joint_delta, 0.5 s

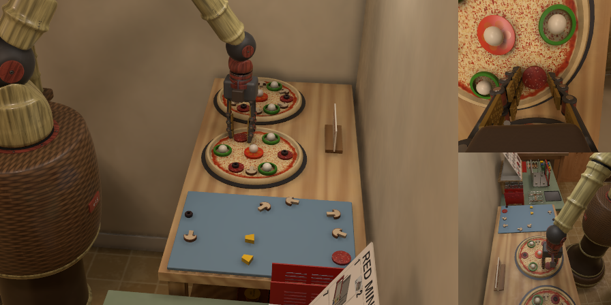R joints -41 34 33 80 0 32 131, 497 403 35, 0 0 -100, -100 1 0, 44. Torso joints 335. Base. Camera 827 -1168 1042, -19 81 -56, 97 22 0

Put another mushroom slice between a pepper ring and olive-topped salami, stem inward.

R502475495514500515498505 B500500500
